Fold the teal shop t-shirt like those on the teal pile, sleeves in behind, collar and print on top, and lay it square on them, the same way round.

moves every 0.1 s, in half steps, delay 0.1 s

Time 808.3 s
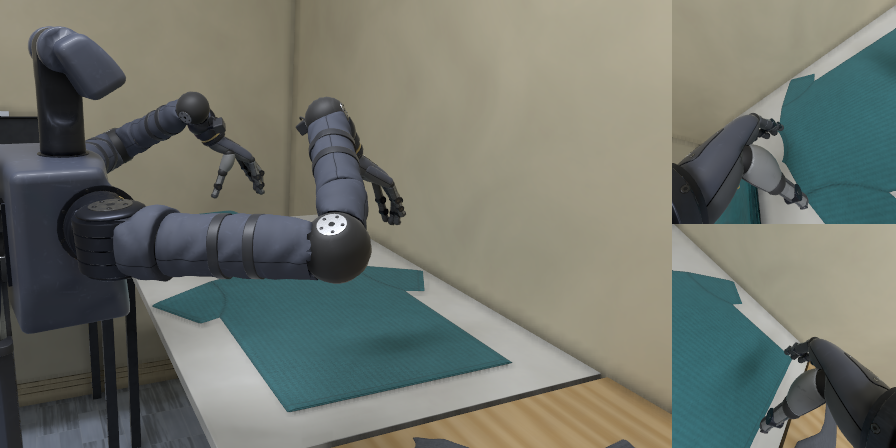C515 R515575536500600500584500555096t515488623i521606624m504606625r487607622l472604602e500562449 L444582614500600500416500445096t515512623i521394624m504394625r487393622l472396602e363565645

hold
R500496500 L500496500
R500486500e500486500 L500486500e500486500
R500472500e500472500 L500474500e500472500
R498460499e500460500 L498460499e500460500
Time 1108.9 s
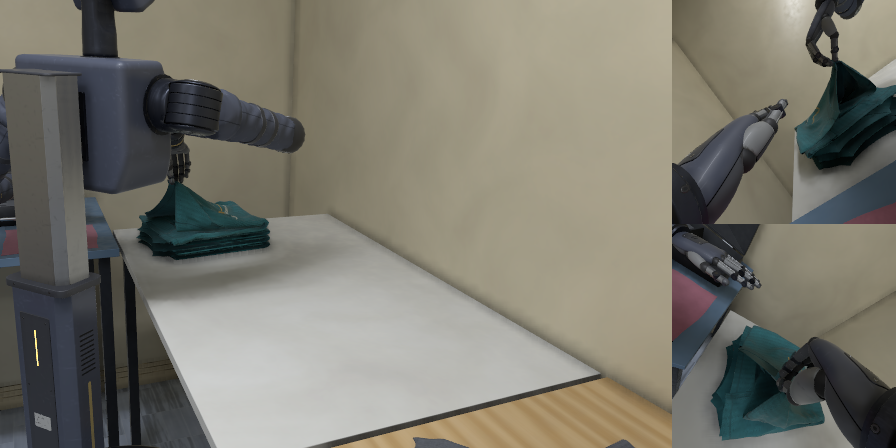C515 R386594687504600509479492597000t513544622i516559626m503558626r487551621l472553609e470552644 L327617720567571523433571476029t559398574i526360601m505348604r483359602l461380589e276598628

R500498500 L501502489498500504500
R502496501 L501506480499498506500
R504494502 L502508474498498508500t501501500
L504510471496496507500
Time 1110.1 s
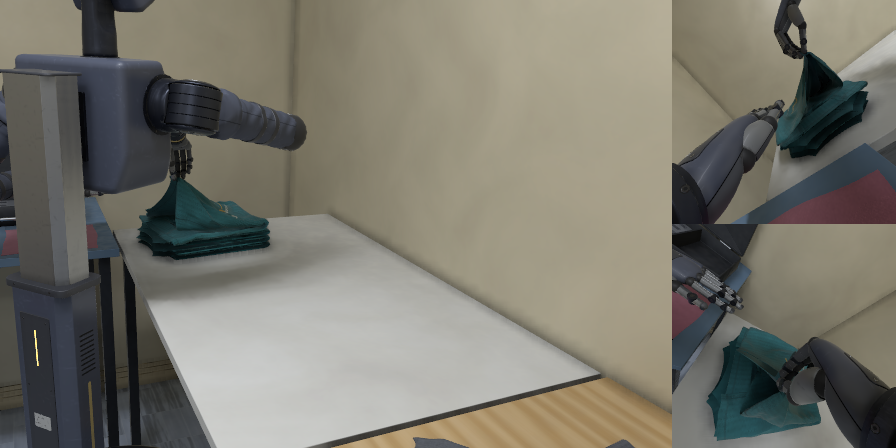C515 R388591688503600509479492597000t513544622i516559626m503558626r487551621l472553609e471550644 L330624703551583522424556467028t555396574i526360601m505347602r482355598l461380589e272594610

R506492501 L522514457494494512500
R504492500 L524512458494494512500
R504492502 L526512459494494512500
R503492504 L526512462494494512500
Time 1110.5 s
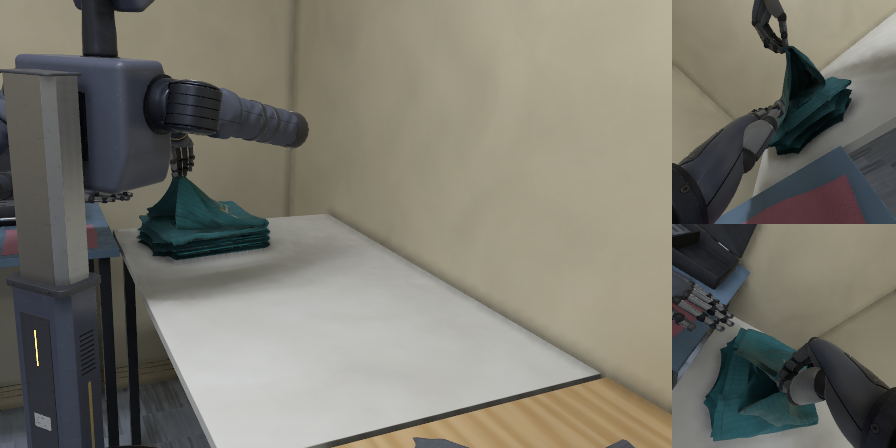C515 R389589689503599510479491597000t513544622i516559626m503558626r487551621l472553609e472548644 L334627694542589520420546462028t555396574i526360601m505347602r482355598l461380589e271591602

R505492503 L526512462494494511500
R505492503 L526512462494494511500
R504492502 L524510463494496511500
R504492502 L523508465494496511500
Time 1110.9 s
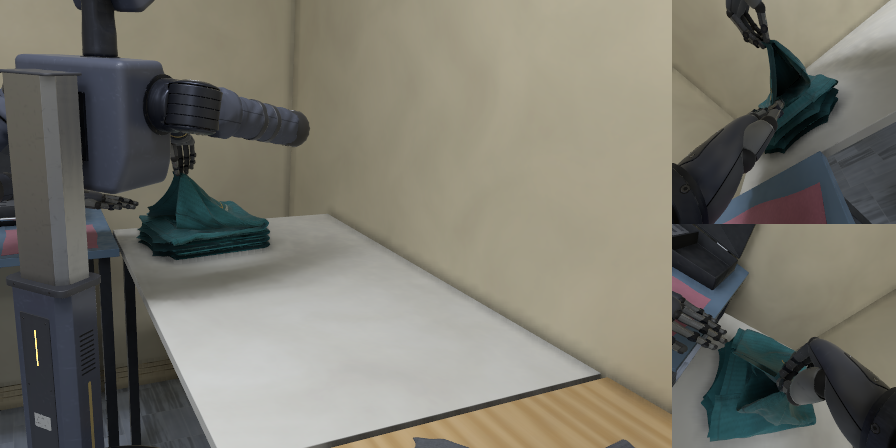C515 R390587690503599510479491597000t513544622i516559626m503558626r487551621l472553609e473547644 L339630685533593518418538456028t555396574i526360601m505347602r482355598l461380589e271589597

R504492502 L524508467495494509500
R504494502 L522506471494494508500
R504494502 L519506472494496508500
L518506473496496507500
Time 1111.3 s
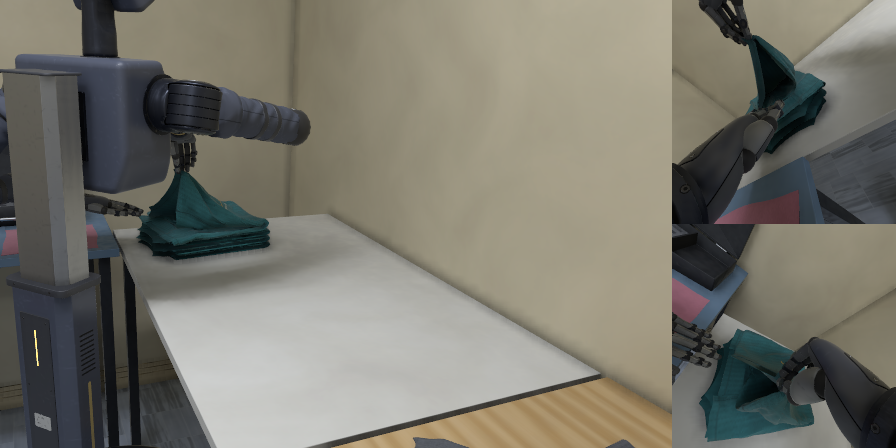C515 R390586690503599510479491597000t513544622i516559626m503558626r487551621l472553609e474547643 L344632678526595515418530451028t555396574i526360601m505347602r482355598l461380589e275590591

R502496501 L516506477497496505500l499498497
R502496501 L515504481497496505500
hold
L502500496
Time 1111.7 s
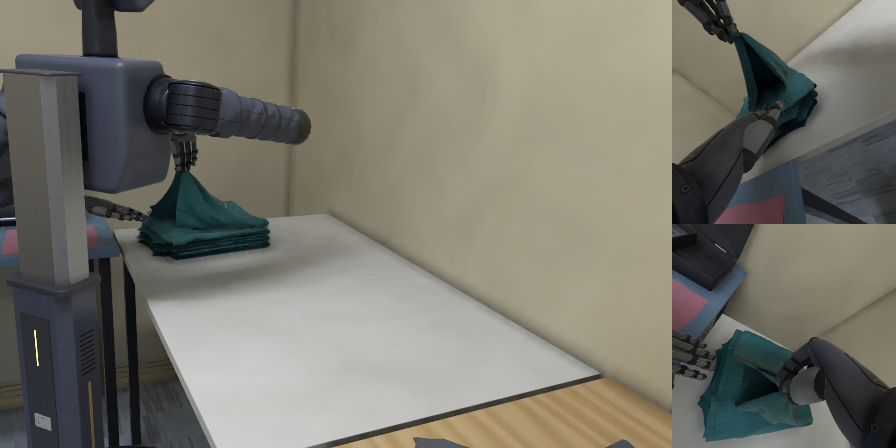C515 R391585690503599510479491597000t513544622i516559626m503558626r487551621l472553609e474546643 L347633673521597513418525448028t555396574i526359601m505347602r482355598l461380589e279591587

hold
hold
hold
hold
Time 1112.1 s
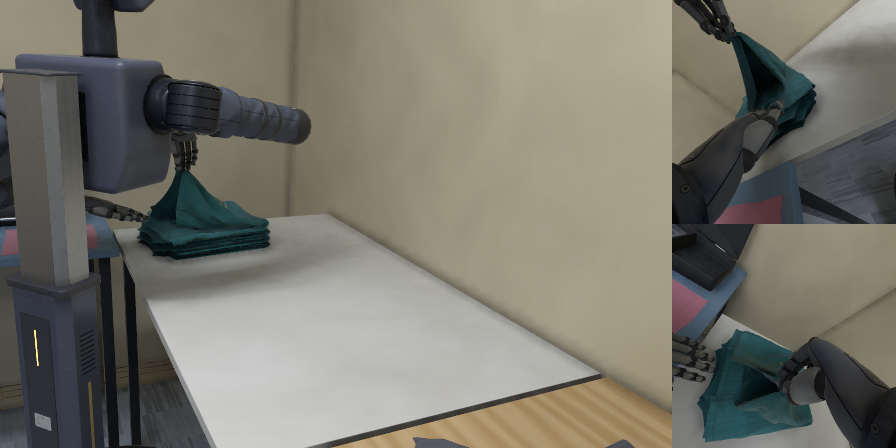C515 R391585690503599510479491597000t513544622i516559626m503558626r487551621l472553609e474546643 L347633673520597513418524448028t555396574i526359601m505347602r482355598l461380589e280591586

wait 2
R502494501500498500500 L497502505
R505488503 L497502510500502500500
R509484505 L497502514
R511484506 L497504519498502499500
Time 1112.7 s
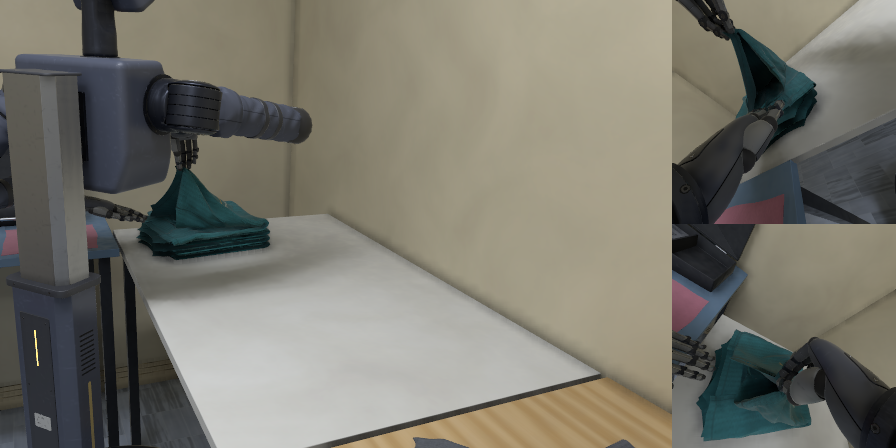C515 R392583691503599510478491597000t513544622i516559626m503558626r487551621l472553609e474545643 L347633674520597513418524449029t555396574i526359601m505347602r482355598l461380589e279591588

R512482506 L498504521498502499500
R514480507 L498502521500504500500
R514478507 L500504522
R516478508 L501504523500502500500
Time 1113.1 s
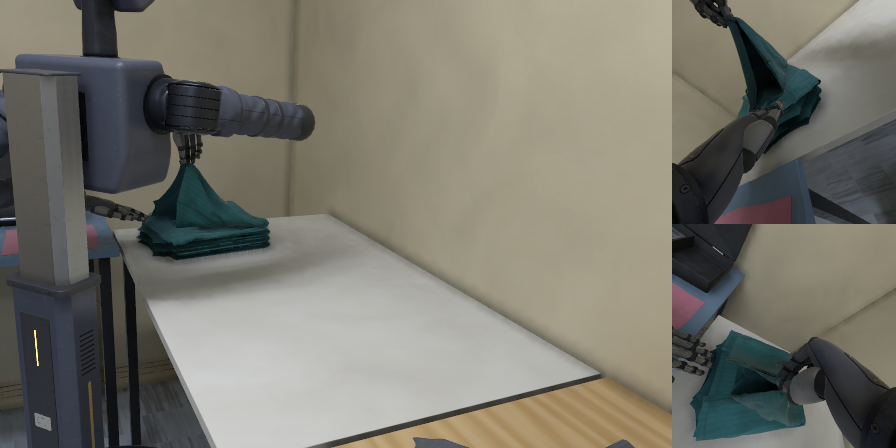C515 R394580692503599510478491597000t513544622i516559626m503558626r487551621l472553609e476543642 L346634679521597512417524450029t555396574i526359601m505347602r482355598l461380589e277593593

R516478508 L504504522500502500500
R518478509 L505504521500504500500
R518478509 L507504522500504500500
R520478510 L508502524
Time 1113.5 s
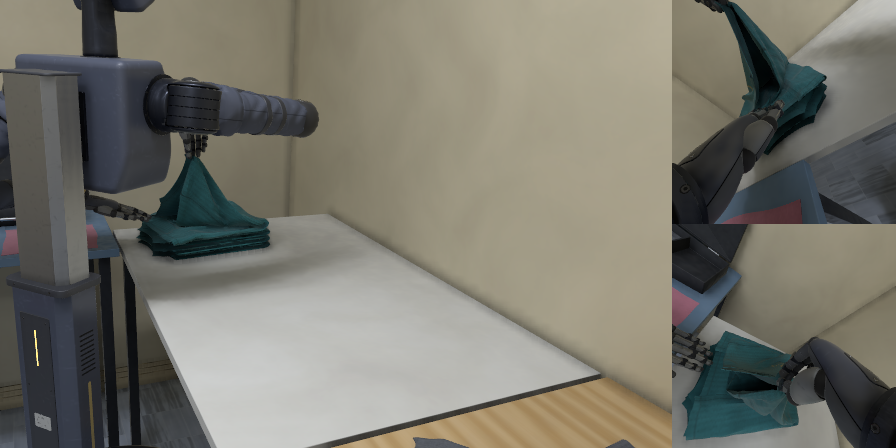C515 R398575694503599510478491597000t513544622i516559626m503558626r487551621l472553609e478541641 L347635684521597511416524452029t555396574i526359600m505347602r482355598l461380589e277595599

R518480509e510478494 L510502523500502500500
R518480509e514480491 L510502523500504500500
R518480509e511488492 L511502522
R518482509 L512502520
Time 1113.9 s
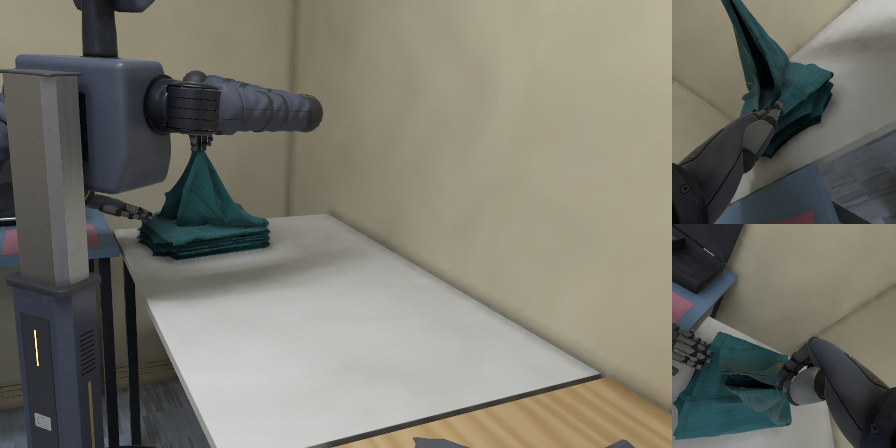C515 R402571696503599510478491597000t513544622i516559626m503558626r487551621l472553609e481537639 L349636689521597511415524454029t555396574i526359600m505347602r482355598l461380588e278598606

R516486508 L514504516500502500500
R516486508 L512500515
R512488506 L511502513
R511490506 L510502512
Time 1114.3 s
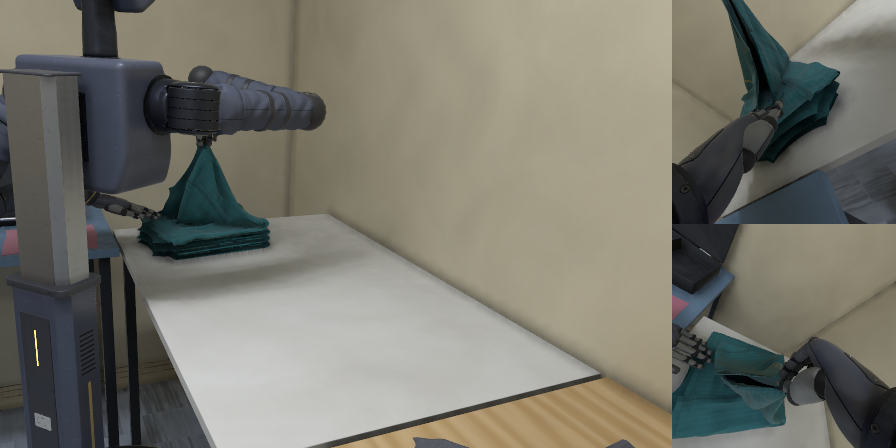C515 R405568698503599510478491597000t513544622i516559626m503558626r487551621l472553609e483536638 L352636692521597511414524455029t555396574i526359600m505347602r482355598l461379588e279600611

R507494504 L506500505500502500500
hold
hold
hold
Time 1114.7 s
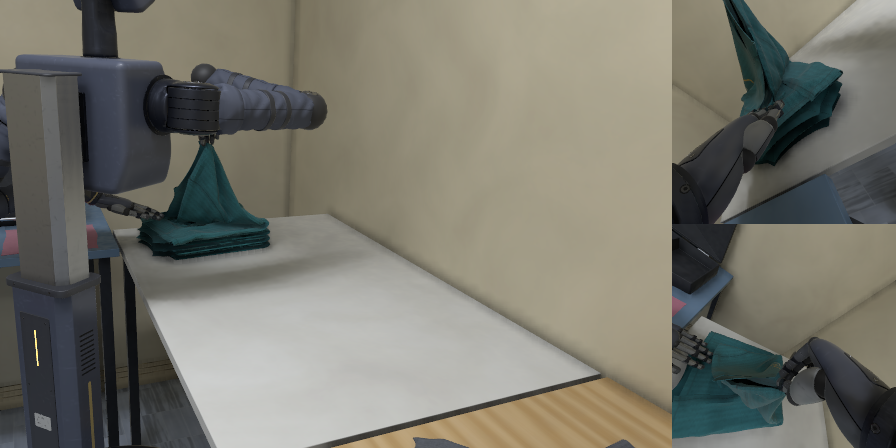C515 R406567699503599510478491597000t513544622i516559626m503558626r487551621l472553609e483535637 L353636693521597510414524456029t555396574i526359600m505347602r482355598l461379588e280601613

Ll500498497
L500500500
hold
hold
hold
hold
hold
hold
hold
hold
hold
Li501497496
R501498498
hold
Li500497496
hold
hold
hold
hold
hold
hold
hold
hold
Ll499498497
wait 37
Ll500498497
hold
hold
hold
hold
hold
hold
hold
hold
hold
hold
hold
hold
hold
hold
hold
hold
hold
hold
hold
hold
hold
hold
hold
hold
hold
hold
hold
Ll499497497
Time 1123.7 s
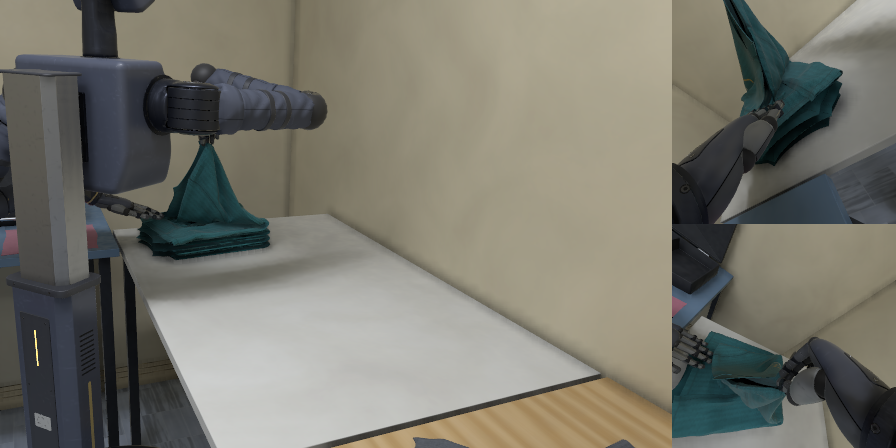C515 R406567699503599510478491597000t513544622i516559626m503558626r487551621l472553609e483535637 L353636693521597510414524456029t555396574i526358599m505347602r482355598l461378587e280601613

hold
hold
Ll500501500
Ll500501501
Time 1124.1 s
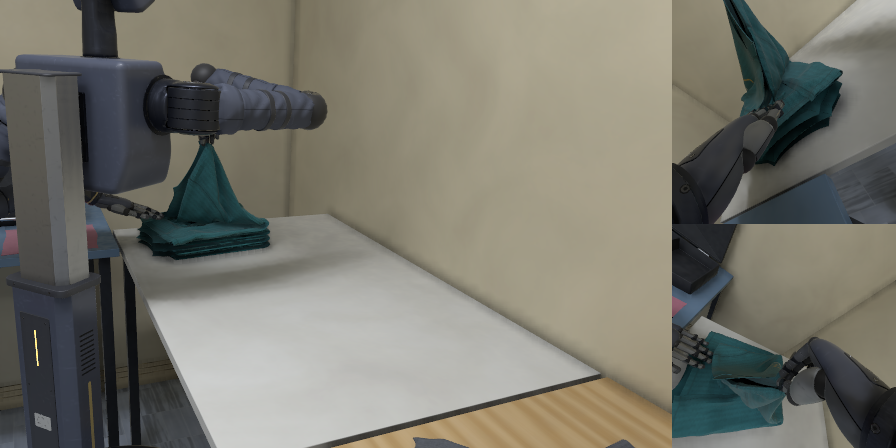C515 R406567699503599510478491597000t513544622i516559626m503558626r487551621l472553609e483535637 L353636693521597510414524456029t555396574i526358599m505347602r482355598l460376584e280601613

hold
Li500498498
Li500498497
hold
hold
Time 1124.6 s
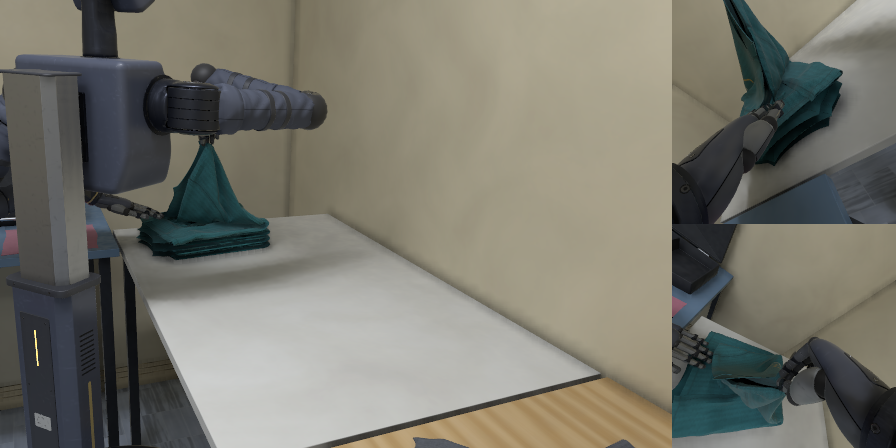C515 R406567699503599510478491597000t513544622i516559626m503558626r487551621l472553609e483535637 L353636693521597510414524456030t555396574i527356597m505347602r482355598l460377585e280601613

Li500501500
Li500501501
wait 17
R504498502 L506502497500496500500
R507494504 L511502492501492498500
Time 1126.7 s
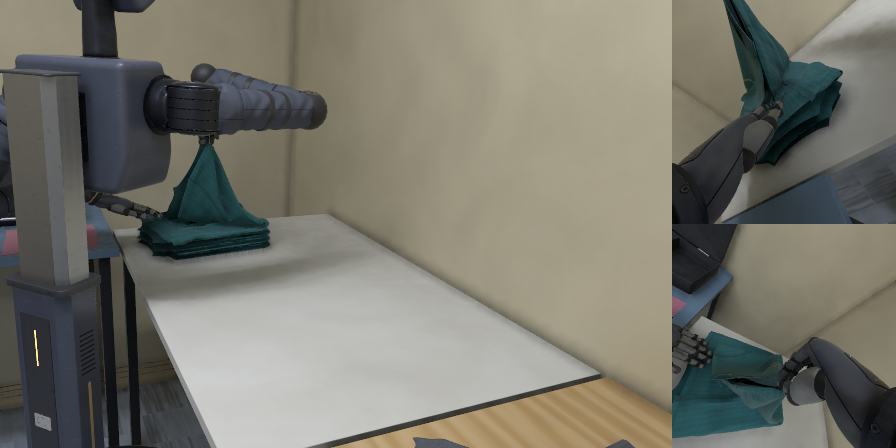C515 R406567699503599510478491597000t513544622i516559626m503558626r487551621l472553609e483535637 L353636693521597510414524456030t555396574i526357597m505347602r482355598l460377585e280601613

R511490506 L517502489501490498500
R512488506 L520502488502488501500
R514488507 L524504488502486501500
R514488507 L525504490500486500500
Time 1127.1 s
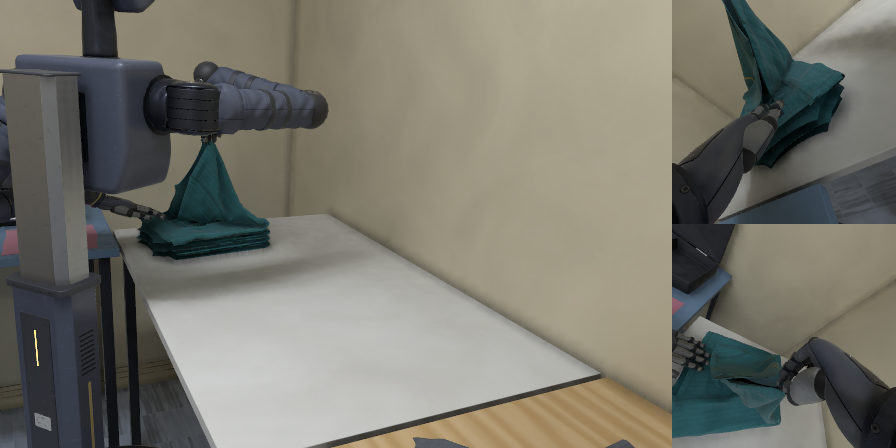C515 R408565700503599510478491597000t513544622i516559626m503558626r487551621l472553609e484534636 L356637692521597512417524450030t555396574i526357597m505347602r482355598l460377585e284602608

R516486508 L529502492500486500500
R516486508 L531502493500486500500
R514486507 L531504496500488500500e540510483
R512488506 L532504499500490500500e525508495
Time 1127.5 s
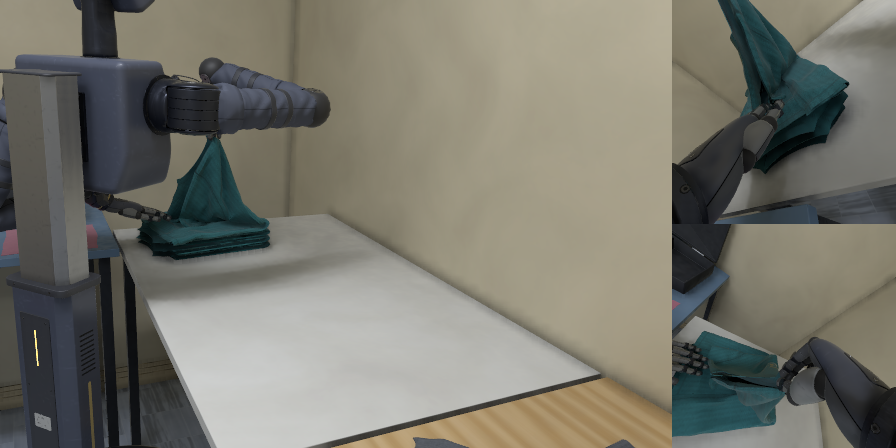C515 R412562702503599510478491597000t513544622i516559626m503558626r487551621l472553609e486533635 L362638690520597515423525441030t555396574i526357597m505347602r482355598l460377585e293605602

R511490506 L535502502500490500500e517506506
R508494506 L536502505500490500500e515508510
L535502507500490500500e515508515
L535504507500492500500e513510518
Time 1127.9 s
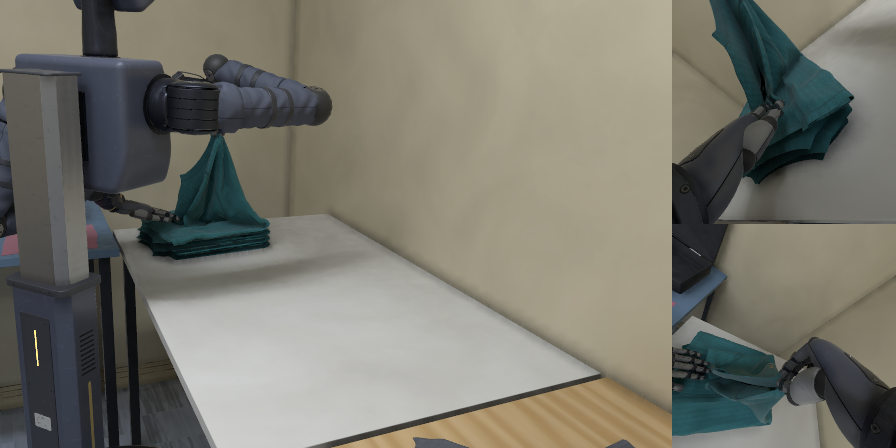C515 R414560703503599510478491597000t513544622i516559626m503558626r487551621l472553609e486532634 L369638690518597516428524435030t555396574i526357597m505347602r482355598l460377585e298607603

R501498498 L531502509502494501500e509508522
L528502510500496500500e508508524
L527500509500496500500e509506522
L522500509e509506518
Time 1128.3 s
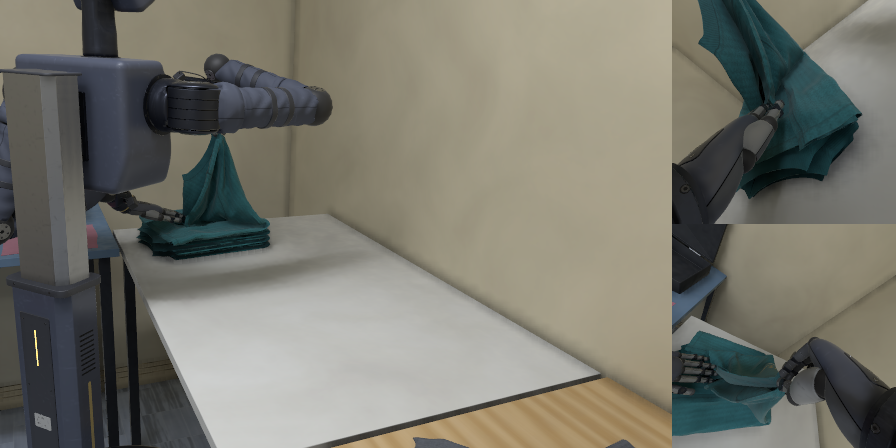C515 R414560703503599510478491597000t513544622i516559626m503558626r487551621l472553609e486532634 L376639692517597517431524432030t555396574i526357597m505347602r482355598l460377585e301609607

L513500505e504504509
Le501502503
hold
hold
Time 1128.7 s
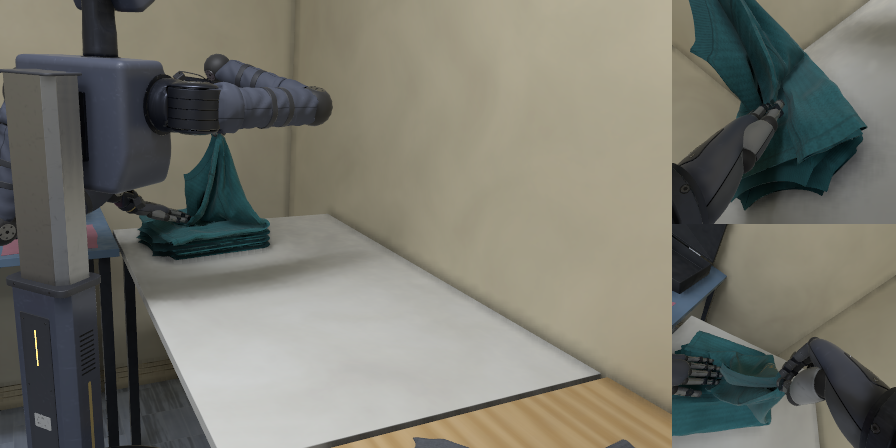C515 R414560703503599510478491597000t513544622i516559626m503558626r487551621l472553609e486532634 L379639694517597517432524431030t555396574i526357597m505347602r482355598l460377585e302610610

hold
L500500500500498500500
hold
L498502499e491498504
L496504498e481496510
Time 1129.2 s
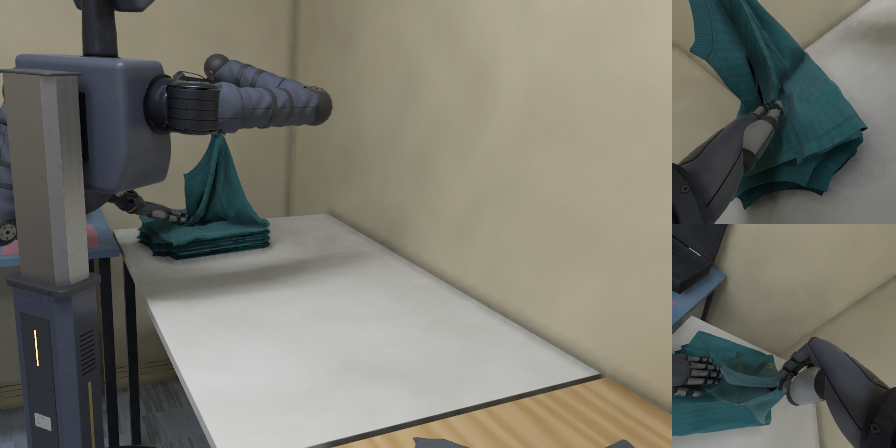C515 R414560703503599510478491597000t513544622i516559626m503558626r487551621l472553609e486532634 L379639694517597517432524430030t555396574i526357597m505347602r482355598l460377585e303610610

L498506499
L497506501
L498506499
L498506499
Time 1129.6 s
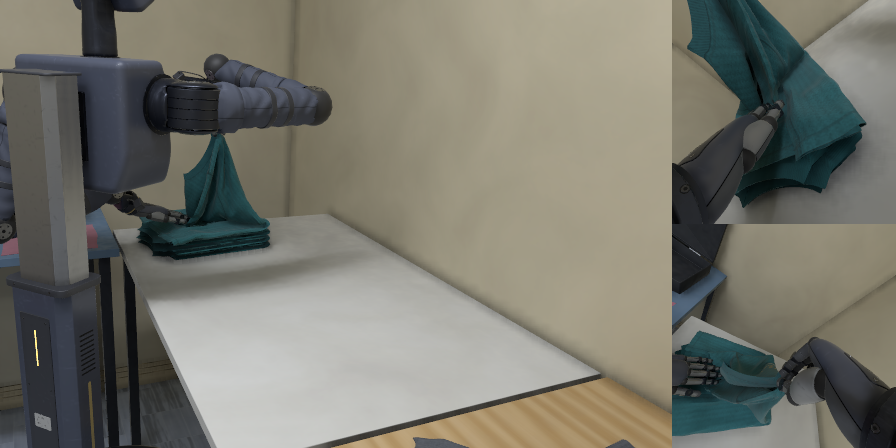C515 R414560703503599510478491597000t513544622i516559626m503558626r487551621l472553609e486532634 L379640694517597518432524431030t555396574i526357597m505347602r482355598l460377585e300609611

L498506499
L498504499
L496504498
L496506498
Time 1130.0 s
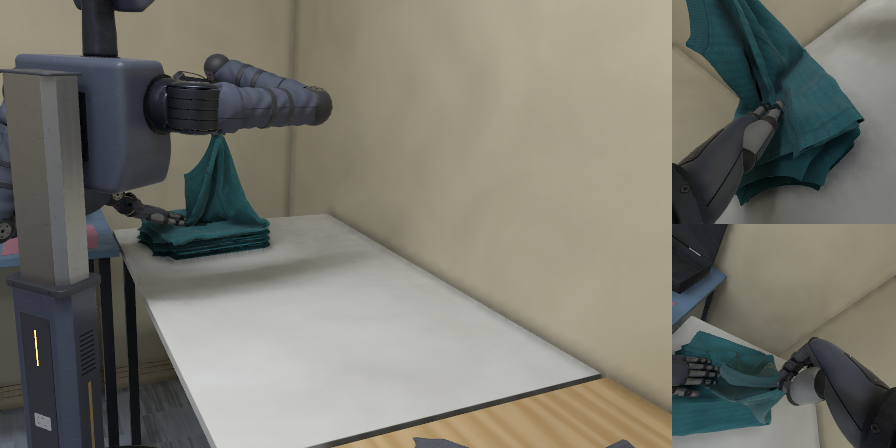C515 R414560703503599510478491597000t513544622i516559626m503558626r487551621l472553609e486532634 L378642693517597517432524431030t555396574i526357597m505347602r482355598l460377585e300609611

L498506499
L498506499
L498508499
L496508498
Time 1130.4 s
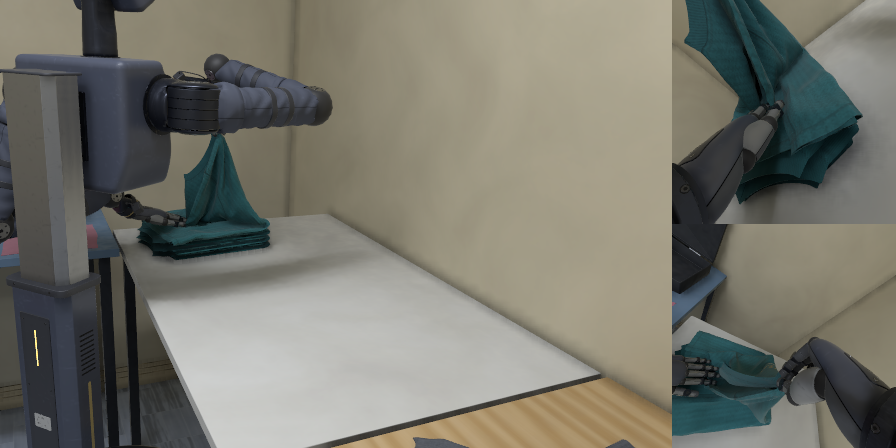C515 R414560703503599510478491597000t513544622i516559626m503558626r487551621l472553609e486532634 L378643693517597518432525431030t555396574i526357597m505346602r482355597l460377585e299609610

L500500500500500500500r500501500
hold
Lr501502501
Lm499501501
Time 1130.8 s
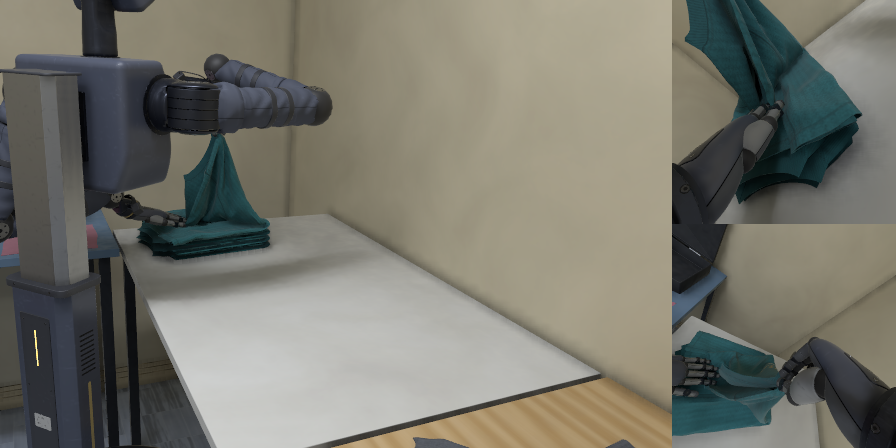C515 R414560703503599510478491597000t513544622i516559626m503558626r487551621l472553609e486532634 L378643693517597518432525431030t555396574i527357597m505346601r482355597l460377585e299609610

hold
Lm499501502r500501502
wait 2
Lm500502501
hold
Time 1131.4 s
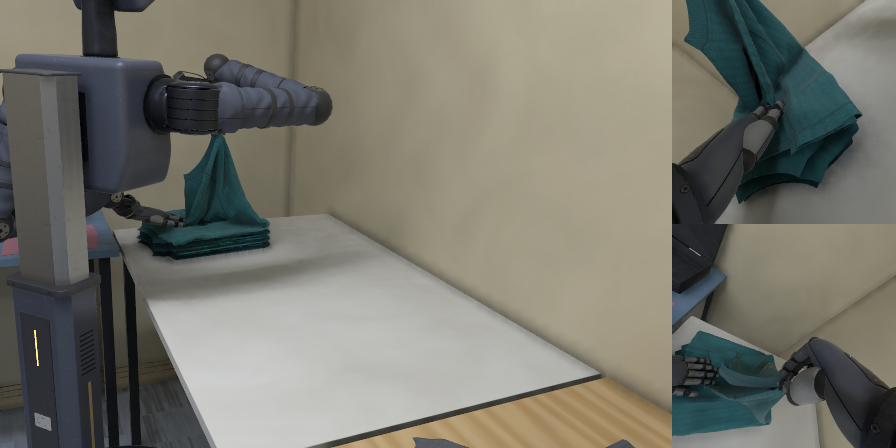C515 R414560703503599510478491597000t513544622i516559626m503558626r487551621l472553609e486532634 L378643693517597518432525431030t555396574i527357597m504346602r483355598l460377585e299609610

Lm500501500
hold
hold
L502500496
L504500493
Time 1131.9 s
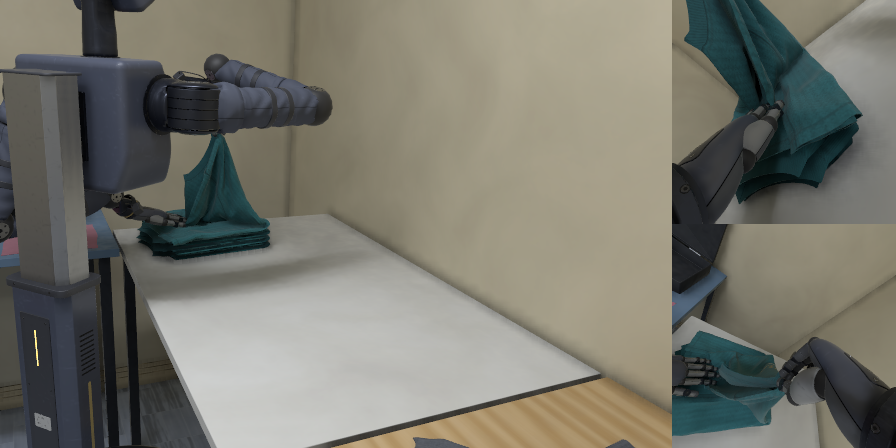C515 R414560703503599510478491597000t513544622i516559626m503558626r487551621l472553609e486532634 L378643693517597518432525431030t555396574i527357597m504347601r483356598l460377585e299609610

L507500490r500500501
L510500489e499500502
L511500488r500501501e495498506
L511500488r500501500e494498503
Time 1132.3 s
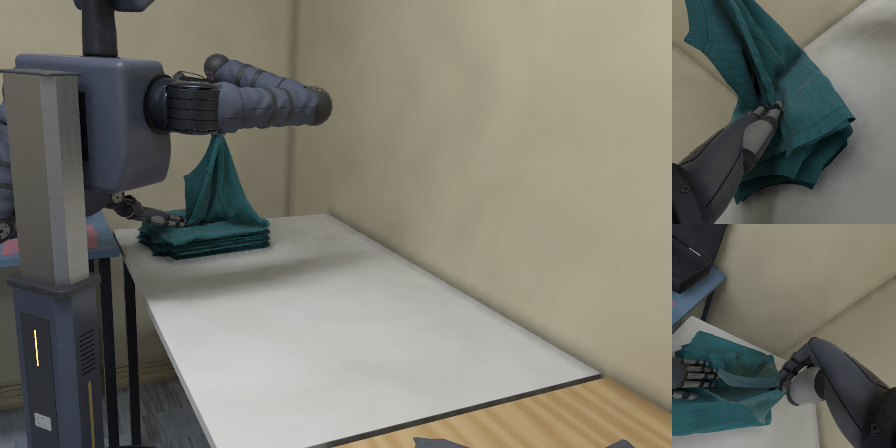C515 R414560703503599510478491597000t513544622i516559626m503558626r487551621l472553609e486532634 L379643691517597518432525431030t555396574i526357597m504347602r482355597l460377585e299609609

L511502488m501500501
L512502486
L512500486e505502496
L511500488m501501502e498500504
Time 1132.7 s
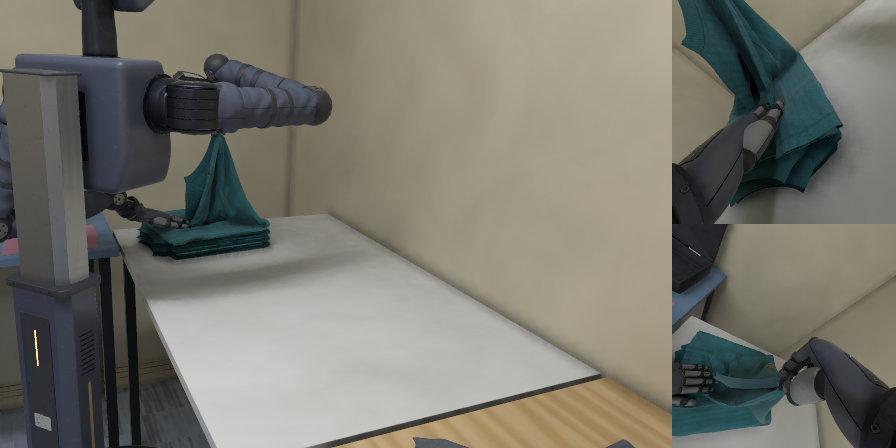C515 R414560703503599510478491597000t513544622i516559626m503558626r487551621l472553609e486532634 L381643689517597518432525431030t555396574i526357597m504346601r482355597l460377585e300609608

L510500489e495500506
L508500493e494498508
L505500494m500500499e495500506
hold
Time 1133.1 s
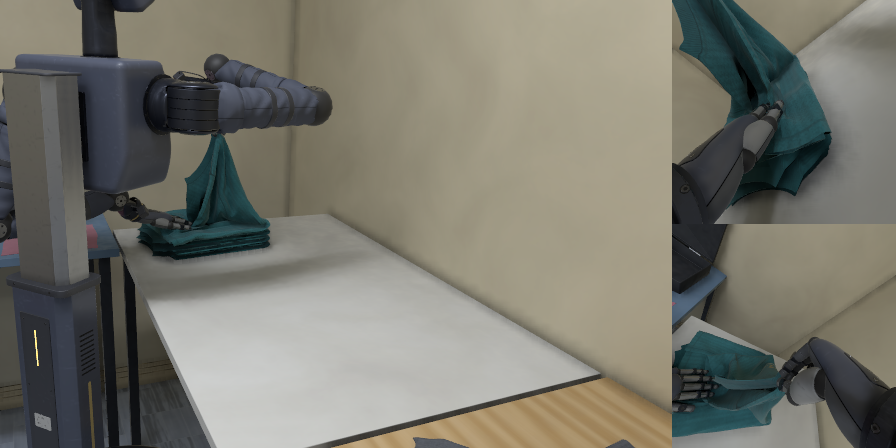C515 R414560703503599510478491597000t513544622i516559626m503558626r487551621l472553609e486532634 L384643687517597518432525431030t555396574i526357597m505347603r482355597l460377585e299609609

Lm500501500
Lm499500500
hold
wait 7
L498488499
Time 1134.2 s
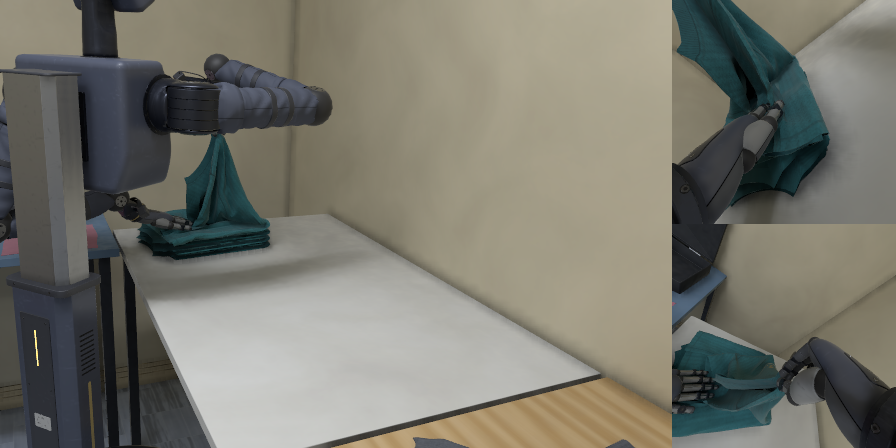C515 R414560703503599510478491597000t513544622i516559626m503558626r487551621l472553609e486532634 L384643686517597518432525431030t555396574i526357597m504347602r482355597l460377585e298609609

L496476498
L493472496497502501500m501500500
L488476492
L480482487
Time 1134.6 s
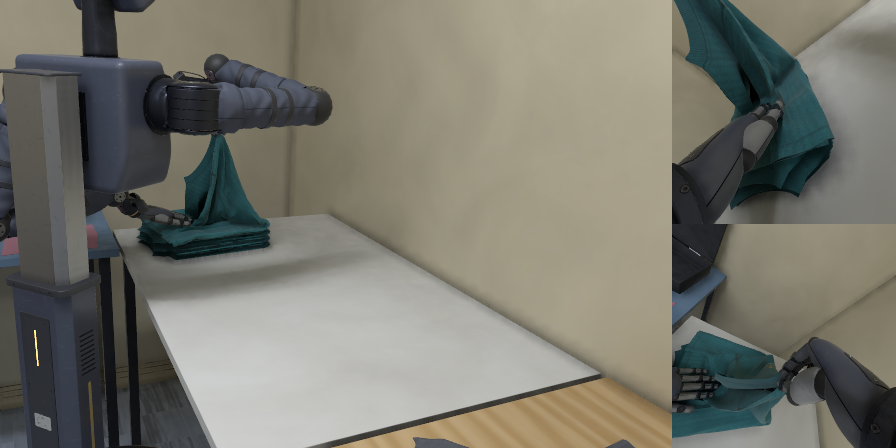C515 R414560703503599510478491597000t513544622i516559626m503558626r487551621l472553609e486532634 L383639686517597517432524431030t555396574i526357597m504347602r482356597l460377585e298608610

L470486480500502500500
L461488475500504500500
L456490473500504500500
R503496504 L456490473500504500500
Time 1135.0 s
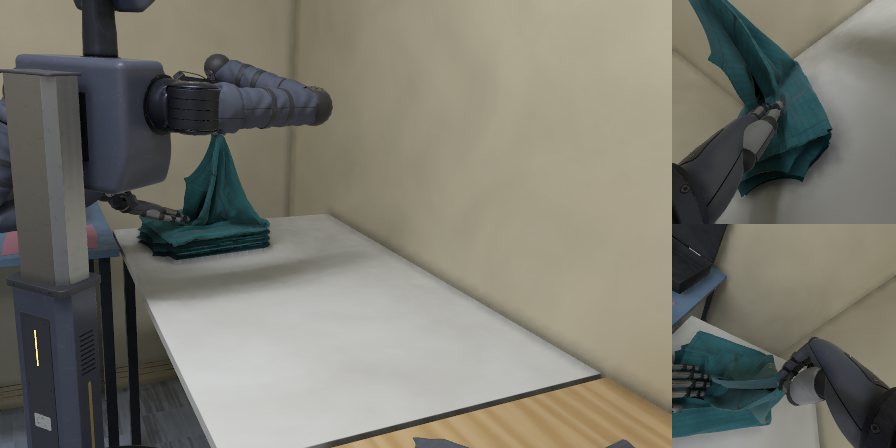C515 R414560703503599510478491597000t513544622i516559626m503558626r487551621l472553609e486532634 L377636682517597517431524432030t555396574i526357597m505347602r482356597l460377585e290605608

R507494508 L459490474500506500500
R512492511 L458490481501506498500
R516490513 L458492485502506496500
R517488515 L458492490504506497500
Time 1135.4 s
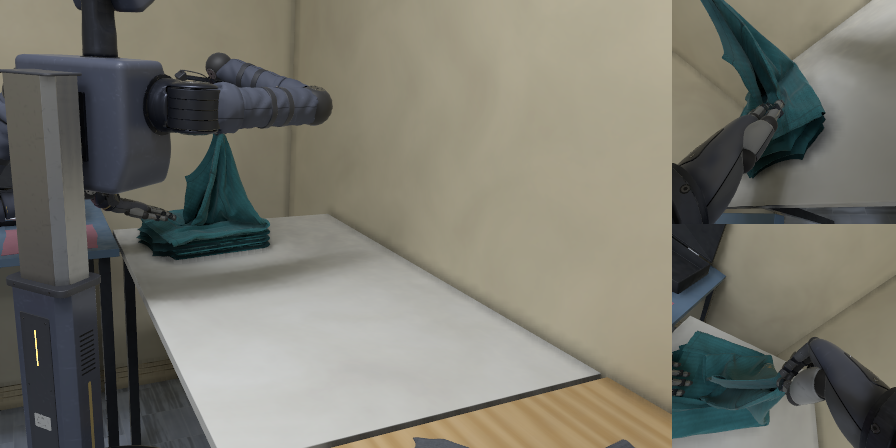C515 R415559704503599510478491597000t513544622i516559626m503558626r487551621l472553609e487532634 L368634677519597516428525435030t555396574i526357597m505347602r482356597l460377585e278598604

R517488515 L459492492504508497500
R517490515 L461494498505508496500
R517490515 L462496500505508496500
R517488515 L465496502503508495500
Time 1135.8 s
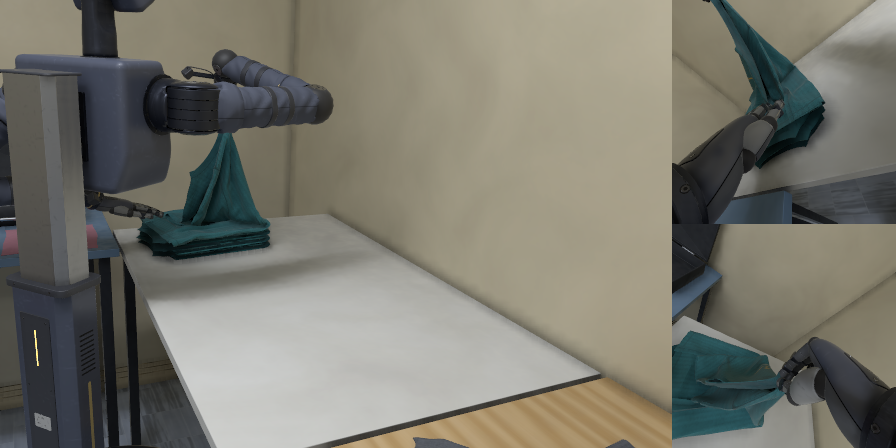C515 R419557708503599510478491597000t513544622i516559626m503558626r487551621l472553609e487531634 L359632675522596518426529440030t555396574i526357597m505347602r482356597l460377585e266588605

R515488515 L470496502503506495500
R511490513 L474498502503506495500
R509494509 L478498502504506497500
R506496505 L487500503
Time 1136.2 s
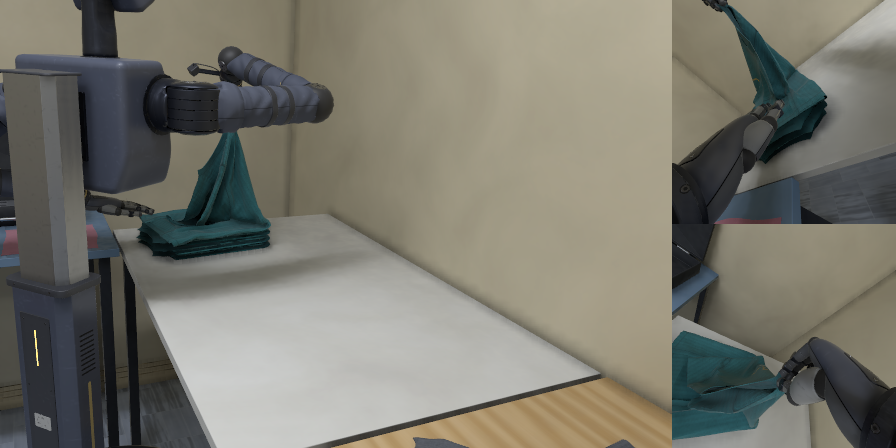C515 R422555711503599510478491597000t513544622i516559626m503558626r487551621l472553609e487530634 L353631676527594519424533444030t555396574i526357597m505347602r482356597l460377585e257577610

L495500502
hold
hold
hold
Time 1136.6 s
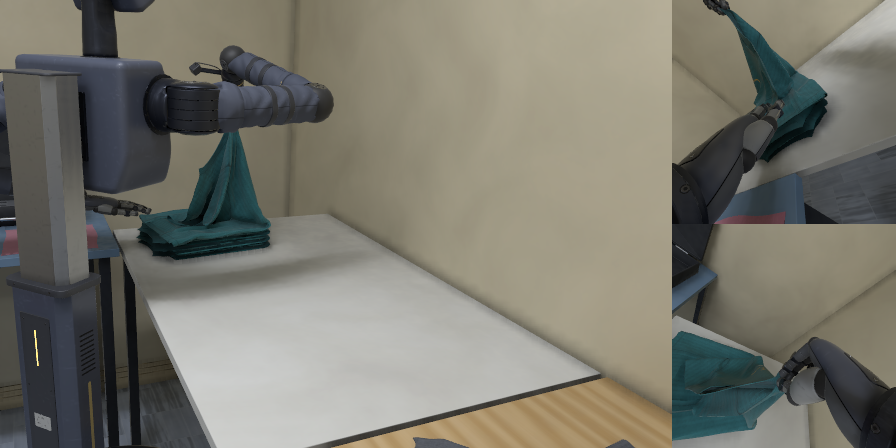C515 R423554712503599510478491597000t513544622i516559626m503558626r487551621l472553609e487530634 L351631676528594520423534446030t555396574i526357597m505347602r482356597l460377585e255575611

hold
hold
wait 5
Lt501500501i500501501
Lt516514509i499507508m500505505r500501501
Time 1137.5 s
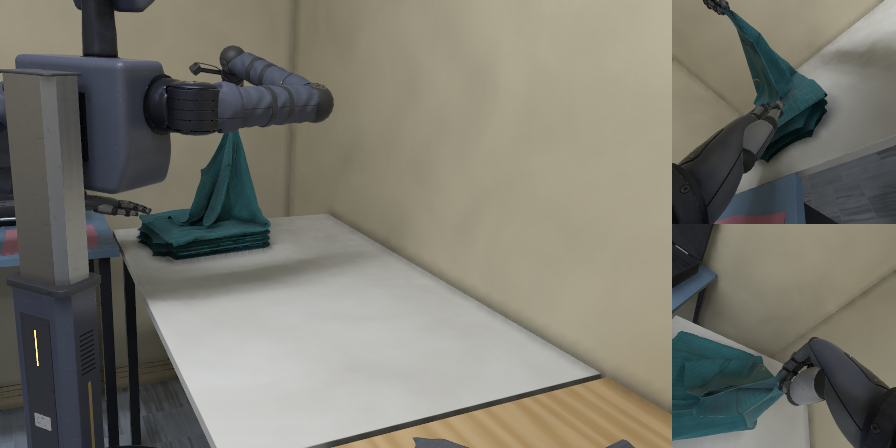C515 R423554712503599510478491597000t513544622i516559626m503558626r487551621l472553609e487530633 L351631676527594520423534446030t555396574i526357597m505347602r482356597l460377585e255575611

Lt522541526i497520518m499517514r502508509l502502503
Lt505570541i496528521m499530518r504521517l505508509
Lt465586541i496526517m499531515r504528519l509514514
Lt446574523m500528509r503526514l509515513
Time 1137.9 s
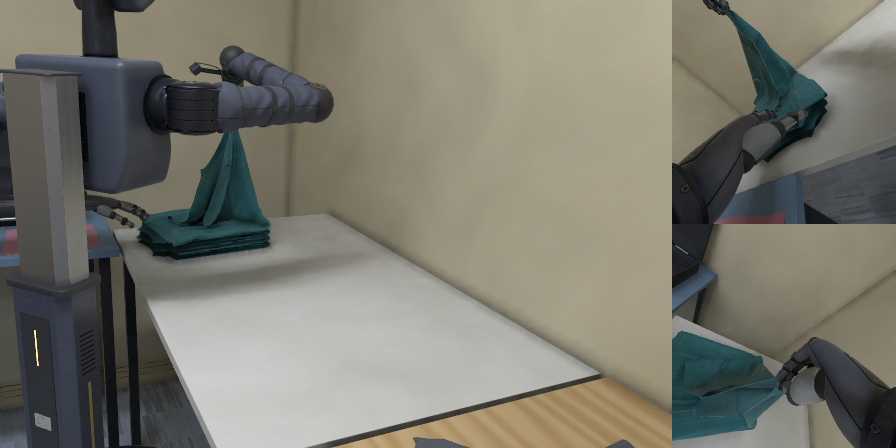C515 R423554712503599510478491597000t513544622i516559626m503558626r487551621l472553609e487530633 L351631676527594520423534446051t576436601i524376615m504365616r484365607l462380589e255575611

Lt455541507i499510504r502516507l506509507
Lt479522497r501508503l503505504
Lt489509497
L501498503498498499500t493503499i500499500m500503500r500503500l501503502
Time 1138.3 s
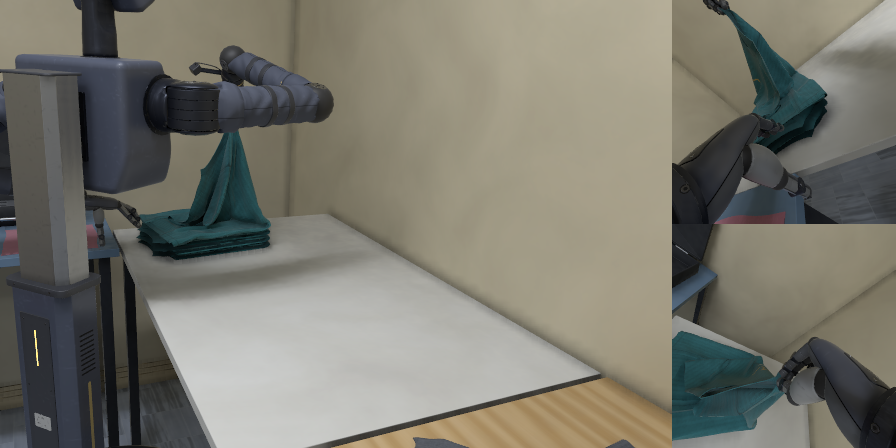C515 R423554712503599510478491597000t513544622i516559626m503558626r487551621l472553609e487530633 L351631676527594520423534446096t522507625i521397625m504393625r487392621l471394601e255575611

L506494510498496499500r500503500
L511488517497492501500t498497501i500499500m500504500r500504500l501502501
L515486523495490502500
L516484526493490501500t500498500i500502500m500501500r500503500l500502501
